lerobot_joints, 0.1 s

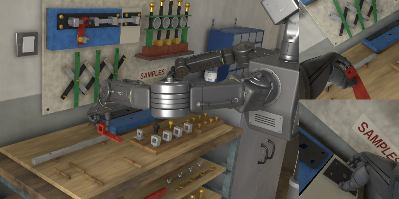R joints 94 26 -119 60 77 -40 52, 714 -202 75, 1 1 -100, 100 -6 1, 51, tips 13 7 104, 20 71 105, 5 71 105, -8 34 55, -18 33 49. L joints 109 81 -120 104 86 -38 29, 522 371 126, 1 -26 -97, -100 0 -2, 25, tips 12 -18 105, 20 -56 105, 5 -56 105, -9 -36 47, -18 -35 43. Torso joints 702. Base. Camera -391 1265 636, 60 -74 -30, -76 -64 9
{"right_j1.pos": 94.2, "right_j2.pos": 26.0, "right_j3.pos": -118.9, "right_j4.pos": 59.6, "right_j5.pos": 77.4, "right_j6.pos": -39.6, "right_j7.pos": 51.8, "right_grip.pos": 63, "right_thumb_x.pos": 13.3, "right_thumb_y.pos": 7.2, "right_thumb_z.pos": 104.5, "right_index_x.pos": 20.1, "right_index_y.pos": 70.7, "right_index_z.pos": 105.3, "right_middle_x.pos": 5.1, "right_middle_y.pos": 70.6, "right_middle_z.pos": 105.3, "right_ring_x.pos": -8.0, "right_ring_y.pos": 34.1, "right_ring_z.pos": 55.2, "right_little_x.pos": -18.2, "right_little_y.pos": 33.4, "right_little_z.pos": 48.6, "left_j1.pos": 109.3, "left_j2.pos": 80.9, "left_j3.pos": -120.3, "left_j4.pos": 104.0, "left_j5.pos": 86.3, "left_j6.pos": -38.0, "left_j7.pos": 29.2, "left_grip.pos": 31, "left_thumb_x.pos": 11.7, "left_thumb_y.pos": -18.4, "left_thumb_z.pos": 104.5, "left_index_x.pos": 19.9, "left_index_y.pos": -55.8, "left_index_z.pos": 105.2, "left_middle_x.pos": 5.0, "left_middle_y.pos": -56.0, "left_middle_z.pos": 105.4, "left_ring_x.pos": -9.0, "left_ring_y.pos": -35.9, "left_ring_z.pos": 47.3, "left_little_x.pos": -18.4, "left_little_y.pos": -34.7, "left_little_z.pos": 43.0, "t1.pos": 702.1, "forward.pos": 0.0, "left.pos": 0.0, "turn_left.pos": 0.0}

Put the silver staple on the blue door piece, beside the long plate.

{"right_j1.pos": 98.7, "right_j2.pos": 25.8, "right_j3.pos": -120.0, "right_j4.pos": 69.8, "right_j5.pos": 72.1, "right_j6.pos": -44.2, "right_j7.pos": 62.9, "right_grip.pos": 63, "right_thumb_x.pos": 13.1, "right_thumb_y.pos": 8.0, "right_thumb_z.pos": 104.5, "right_index_x.pos": 20.2, "right_index_y.pos": 70.6, "right_index_z.pos": 105.3, "right_middle_x.pos": 5.1, "right_middle_y.pos": 70.8, "right_middle_z.pos": 105.4, "right_ring_x.pos": -8.1, "right_ring_y.pos": 33.9, "right_ring_z.pos": 54.9, "right_little_x.pos": -18.1, "right_little_y.pos": 32.4, "right_little_z.pos": 50.2, "left_j1.pos": 109.3, "left_j2.pos": 80.9, "left_j3.pos": -120.3, "left_j4.pos": 104.0, "left_j5.pos": 86.3, "left_j6.pos": -38.0, "left_j7.pos": 29.2, "left_grip.pos": 12, "left_thumb_x.pos": 13.2, "left_thumb_y.pos": -37.3, "left_thumb_z.pos": 99.6, "left_index_x.pos": 18.1, "left_index_y.pos": -47.0, "left_index_z.pos": 102.5, "left_middle_x.pos": 4.9, "left_middle_y.pos": -47.9, "left_middle_z.pos": 102.6, "left_ring_x.pos": -9.1, "left_ring_y.pos": -36.2, "left_ring_z.pos": 47.2, "left_little_x.pos": -18.0, "left_little_y.pos": -34.3, "left_little_z.pos": 43.3, "t1.pos": 703.1, "forward.pos": 0.0, "left.pos": 0.0, "turn_left.pos": 0.0}
